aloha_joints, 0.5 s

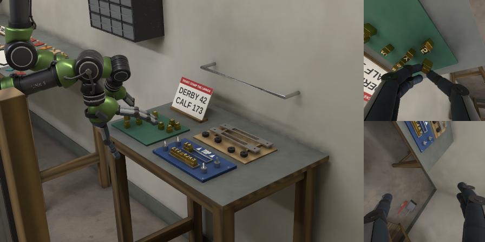R joints 2 -31 134 0 -102 0, 361 -231 229, 67 -2 -74, 74 -2 67, 126, tips 0 -75 146, 12 74 147, -12 74 147. L joints 12 -16 94 -32 -94 -14, 346 380 52, 34 37 -87, -93 28 -25, 7, tips 0 12 145, 12 -13 147, -12 -9 145. Torso joints 825. Base. Camera 348 -1615 888, 10 91 -41, 99 -13 -4
[0.218, -0.276, 1.647, -0.551, -1.633, -0.246, 0.05, 0.000, 0.012, 0.145, 0.012, -0.013, 0.147, -0.012, -0.009, 0.145, 0.038, -0.534, 2.347, 0.000, -1.774, -0.006, 1.00, 0.000, -0.075, 0.146, 0.012, 0.074, 0.147, -0.012, 0.074, 0.147, 0.825, 0.000, 0.000, 0.000]

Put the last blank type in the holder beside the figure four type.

[-0.073, -0.255, 1.741, -0.642, -1.670, -0.505, 0.00, 0.000, 0.008, 0.143, 0.012, -0.008, 0.145, -0.012, -0.010, 0.145, 0.038, -0.534, 2.347, 0.000, -1.774, -0.006, 1.00, 0.000, -0.075, 0.146, 0.012, 0.074, 0.147, -0.012, 0.074, 0.147, 0.825, 0.000, 0.000, 0.000]
